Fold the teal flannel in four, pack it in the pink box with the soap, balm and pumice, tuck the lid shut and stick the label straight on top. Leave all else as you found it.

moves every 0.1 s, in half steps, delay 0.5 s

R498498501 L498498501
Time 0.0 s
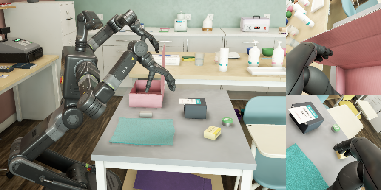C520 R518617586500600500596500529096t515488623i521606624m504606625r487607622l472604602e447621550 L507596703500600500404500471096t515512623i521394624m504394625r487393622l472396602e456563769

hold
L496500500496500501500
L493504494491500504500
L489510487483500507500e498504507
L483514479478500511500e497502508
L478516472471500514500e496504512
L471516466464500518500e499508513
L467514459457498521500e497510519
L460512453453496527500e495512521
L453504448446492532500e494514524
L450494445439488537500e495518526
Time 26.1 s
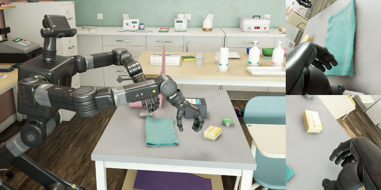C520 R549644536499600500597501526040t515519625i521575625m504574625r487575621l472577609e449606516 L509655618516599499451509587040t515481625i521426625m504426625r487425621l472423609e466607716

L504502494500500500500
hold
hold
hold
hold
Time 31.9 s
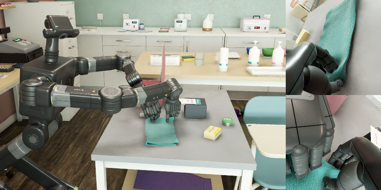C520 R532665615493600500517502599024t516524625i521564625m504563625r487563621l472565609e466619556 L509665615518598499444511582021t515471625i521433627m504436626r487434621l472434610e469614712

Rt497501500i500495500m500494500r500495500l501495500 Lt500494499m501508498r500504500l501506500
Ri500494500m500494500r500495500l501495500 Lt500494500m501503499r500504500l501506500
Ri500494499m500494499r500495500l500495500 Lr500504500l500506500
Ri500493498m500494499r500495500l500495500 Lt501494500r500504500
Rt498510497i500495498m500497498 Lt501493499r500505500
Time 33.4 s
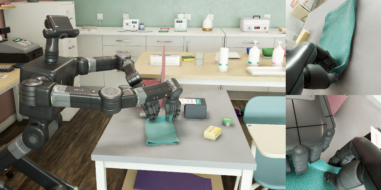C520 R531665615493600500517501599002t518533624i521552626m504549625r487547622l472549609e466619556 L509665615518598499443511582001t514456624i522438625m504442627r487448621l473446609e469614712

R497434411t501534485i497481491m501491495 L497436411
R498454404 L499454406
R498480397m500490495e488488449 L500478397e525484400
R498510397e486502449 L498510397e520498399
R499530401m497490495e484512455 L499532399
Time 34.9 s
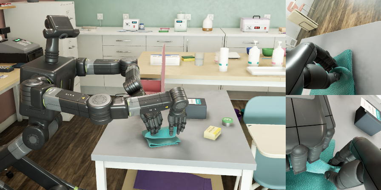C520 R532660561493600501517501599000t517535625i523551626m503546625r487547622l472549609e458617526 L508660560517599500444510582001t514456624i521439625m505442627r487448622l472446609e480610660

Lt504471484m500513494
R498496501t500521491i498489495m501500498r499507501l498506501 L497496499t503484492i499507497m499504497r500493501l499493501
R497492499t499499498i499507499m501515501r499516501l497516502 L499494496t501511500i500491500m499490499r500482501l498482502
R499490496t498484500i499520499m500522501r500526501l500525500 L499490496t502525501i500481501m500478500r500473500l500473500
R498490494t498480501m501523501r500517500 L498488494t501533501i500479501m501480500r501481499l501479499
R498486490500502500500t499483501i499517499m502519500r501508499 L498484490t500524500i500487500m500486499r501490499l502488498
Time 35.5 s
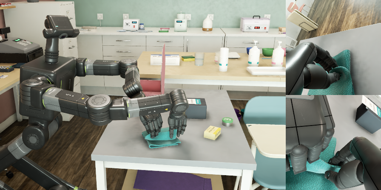C520 R532661560493600500517501599000t517536624i522552626m503546625r487547622l472549609e458617526 L508661560517598500444510582001t514456624i521439625m505442627r487448622l472446609e480611659

R497482486500504500500t500494500i499510498m502514499r501504499l501504499 L498480484t499511499m500494499r500494500l501495499
R496476480500506500500i499506499m502509499 L498474479e495482476
R496474480500508500500t500501500i499502499 L500468478
R496458480500512500500t500504500i499502500m500505500 L499452481i500501500
R498442484500514500500t501511499i499495501m500499501 L497436486
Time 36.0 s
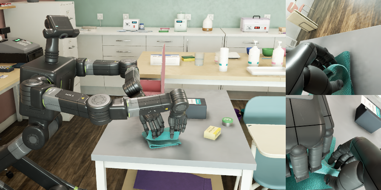C520 R532660559493600500517501599034t515521624i521572626m503570625r487571623l472574610e458617526 L508659558517599500444510582047t516483625i521419626m504422626r488422622l472419610e480610657

R497420488500514500500t501519496i499489500m500495500 L493426505498506501500
R497412497500512500500t500496500i500495501m500497501e499452496 L486432525499514503500
R496436501498508501500i500496500m500497500 L481468550498526505500t500499500
Rm500499501 L480502568497536508500e513520581
R499494503i500497500m500498501 L494526571495542509500e511538586
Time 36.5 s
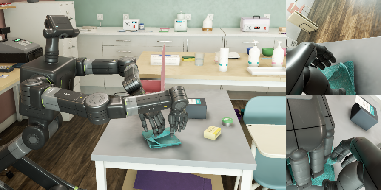C520 R532653554493600501524501597046t515521624i521583624m504581624r488575622l472576609e457613522 L508652553517599500444510582057t515489624i521418625m504417625r487417622l472415609e478604652

Ri500497500 L516530567496542510500
L538528558496542510500
Ri499498500 L556526553496542510500
Ri499499500 L569524548495542509500
Rm500501500 L569522544495540509500
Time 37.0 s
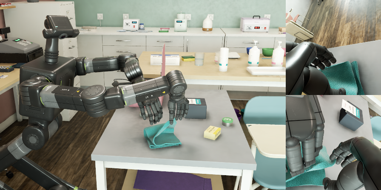C520 R532640552493600501531501595040t515520624i521575625m504574625r488575622l472576609e456606521 L505644562513599496459509591056t515489624i521418625m504417625r487417622l472415609e480605667

L547514531496528506500
hold
Rm500502500
L496496501501500497500
R496498501
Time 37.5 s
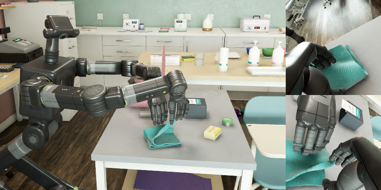C520 R532640553493600501531501595039t515519624i521574626m504573626r488575622l472576609e456606521 L516650574502599489491511599056t515489624i521418625m504417625r487417622l472415609e481617672

Rm500502499
L498498501
hold
R501502497499500498500i500500499m501501500
R512520487500500494500
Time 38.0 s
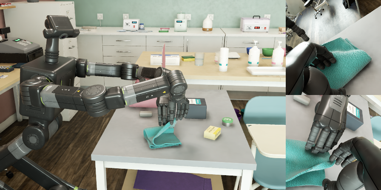C520 R532640552493600501531501595040t515519624i521574626m504574625r488575622l472576609e456606521 L521652577500599488500512599056t515489624i521418625m504417625r487417622l472415609e481618670

R523538476498500490500m501500501
R524550473500500489500i499500500
R518552476498500490500
R512548482498500490500i499500501
R507546486498500490500
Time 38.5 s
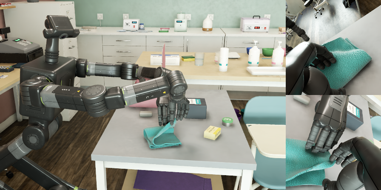C520 R533641551494600501530501595041t515519624i521574625m504575624r488575622l472576609e456607521 L521652577500599488500512599056t515489624i521418625m504417625r487417622l472415609e481618670

R505544491499500492500m500499500
R503542492500500494500
R501524497
R499508498
Rm500499500
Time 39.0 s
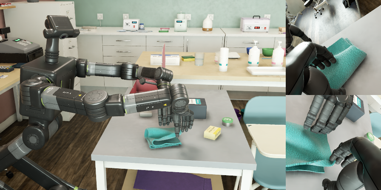C520 R538653546502600500530499595041t515519624i521574626m504575626r488575622l472576609e456613521 L521652577500599488500512599056t515489624i521418625m504417625r487417622l472415609e481618670

Ri500500499
hold
R497498503
Rm500499499
R496498506i500500501
R496498506
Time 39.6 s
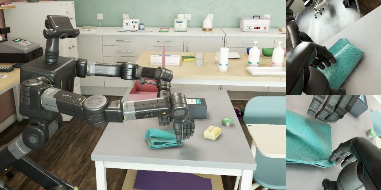C520 R539659544505600500530499595040t515519624i521574626m504575626r488575622l472576609e456616521 L521652577500599488500512599056t515489624i521418625m504417625r487417622l472415609e481618670

Ri500501501
Rm501500500
hold
Rm500502500r500502500l500503500
Rm500511501r500512501l503502500
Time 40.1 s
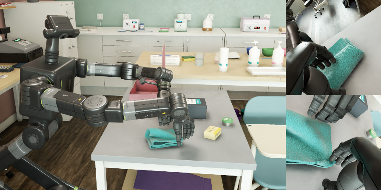C520 R539659545505600500530499595040t515519624i521574625m504574625r488575622l472576609e456616520 L521652577500599488500512599056t515489624i521418625m504417625r487417622l472415609e481618670

R497496503m500513502r501513501l503508499
Rm500513501r500513500l502507499
Rm500512500r500513499l500507499
Rm500510499r499512499l500504500
Rm500509499l500503500
Rm500505499l500504500
Rl499504499
Rl499505498
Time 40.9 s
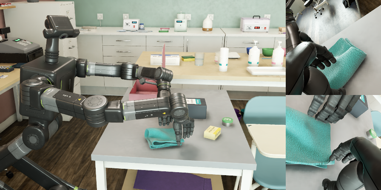C520 R539659545505600500530499595048t515519624i521575626m504589627r488590623l475585608e456616521 L521652577500599488500512599056t515489624i521418625m504417625r487417622l472415609e481618670

Rl499506498
Rl499503499
Rl500501500
Rl499502499
R496492501t500496500i500504499m500497500r500497500l499489503 L498498501500496500500
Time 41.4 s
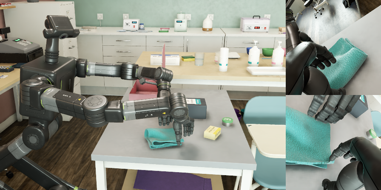C520 R539659545505600500530499595054t515519624i521575626m504600625r487600622l474591608e456616521 L521652577500599488500512599056t515489624i521418625m504417625r487417622l472415609e481618670

R496472501m500491500r500492500l500487503 L495496493500486500500
R496448501m500488500r500489500l500488502 L493496488500476500500
R497426503t500498500m500488500r500489500 L491496482499470498500
R497418503m500488500r500489500 L491496482499468498500e500482506
R497412503t500503500i500497500m500502500r500490500l500499500 L491496482500468500500e501478502
R497418503t501511499i500495500m500503500r500495500l500501500 L494496485498470501500e500480500
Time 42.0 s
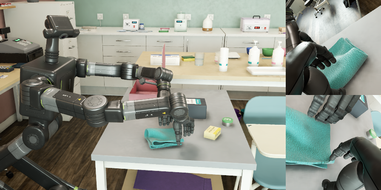C520 R539658545505600500530499595056t515516624i521578625m504596625r487596622l472587609e456616520 L521652576500599488497512599056t515489624i521418625m504417625r487417622l472415609e481618671

R495446504t500499500i500501500m500499499l500501500 L494498491498480501500
R497476503m500493500
hold
L498498501
hold
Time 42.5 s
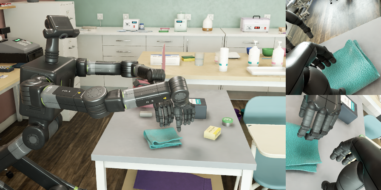C520 R539639545505600500530499595048t515519624i521576625m504587626r487580622l472582609e457606523 L519652572503599489472512595056t515489624i521418625m504417625r487417622l472415609e481613672

L495512509500504500500
L491536521500508500500
L491552527500508500500
L493548520
L496538510
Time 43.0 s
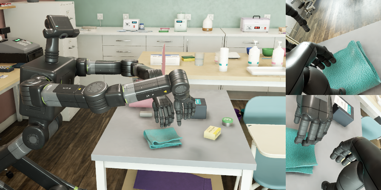C520 R539637545505600500530499595050t515514624i521579625m504580625r487580622l472582609e458604524 L519652571504599488468512594056t515489624i521418625m504417625r487417622l472415609e481613672

L495534504500502500500
L499524503
hold
hold
Lt500499500
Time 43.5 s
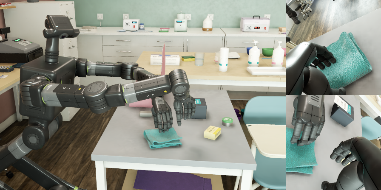C520 R539637545505600500530499595050t515514624i521579625m504580625r487580622l472582609e458604524 L518662575503599488472512595056t515489624i521418625m504417625r487417622l472415609e480619676

Lt500495500i500505500m500505500r500505500l500504500
hold
Lt500495500i500505500m500505500r500505500l500504500
Lt500496500i500505500m500505500r500505500l500504500
Lt500496500i500505500m500505500r500506500l500504500
Lt500497500i500505500m500505500r500506499l500504500
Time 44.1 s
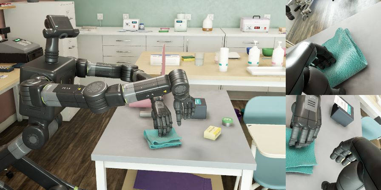C520 R539637545505600500530499595050t515514624i521579625m504580625r487580622l472582609e458604524 L518665575503599488473513595056t515488624i521418625m504418625r487417622l472415609e480621676

Lt500496500i500505500m500505500r500506499l500504500
Li500505500m500505500r500506500l500504500
Lt500496500i500505500m500505500l500504500
Lt500496500i500506500m500505500r500505500l500505500
Lt500496500i500506500m500505500r500506500l500505500
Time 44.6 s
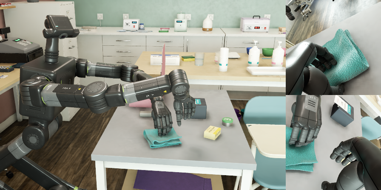C520 R539637545505600500530499595050t515514624i521579625m504580625r487580622l472582609e458604524 L518664575503599487473513595041t515481624i521425625m504425625r487426622l472423609e480621676

Lt500496500i500506500m500505500r500506500l500505500
Lt500495500i500507499m500505500r500506500l500505500
Lt500495500i500507499m500505500r500506500l500505500
Lt500495500i500507500m500505500r500506500l500506500
Lt500495500m500505500r500506499l500506500
